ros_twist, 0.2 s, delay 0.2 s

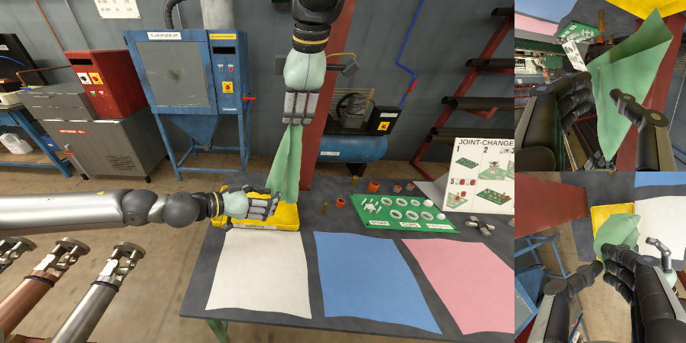R 562 -41 410, 29 1 -96, -96 -2 -29, 0, tips 0 -5 142, 23 10 147, 0 11 146, -23 10 147. L 489 8 203, 51 -82 -27, 85 53 -1, 24, tips 0 22 145, 23 -20 146, 0 -20 146, -23 -20 147. Base. Head 6 37. Camera 141 10 558, 79 8 -61, 10 -100 0

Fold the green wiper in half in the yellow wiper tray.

right_twist: {linear: {x: 0.000, y: 0.000, z: 0.000}, angular: {x: 0.00, y: 0.00, z: 0.00}}
right_gripper: {position: 0.000}
right_thumb: {thumb_x: 0.000, thumb_y: 0.000, thumb_z: 0.000}
right_index: {index_x: 0.000, index_y: 0.000, index_z: 0.000}
right_middle: {middle_x: 0.000, middle_y: 0.000, middle_z: 0.000}
right_ring: {ring_x: 0.000, ring_y: 0.000, ring_z: 0.000}
left_twist: {linear: {x: 0.025, y: -0.033, z: -0.013}, angular: {x: 0.00, y: 0.00, z: 0.00}}
left_gripper: {position: 0.024}
left_thumb: {thumb_x: 0.000, thumb_y: 0.000, thumb_z: 0.000}
left_index: {index_x: 0.000, index_y: 0.000, index_z: 0.000}
left_middle: {middle_x: 0.000, middle_y: 0.000, middle_z: 0.000}
left_ring: {ring_x: 0.000, ring_y: 0.000, ring_z: 0.000}
cmd_vel: {linear: {x: 0.000, y: 0.000}, angular: {z: 0.00}}
head: {pan: 0.00, tilt: 0.00}
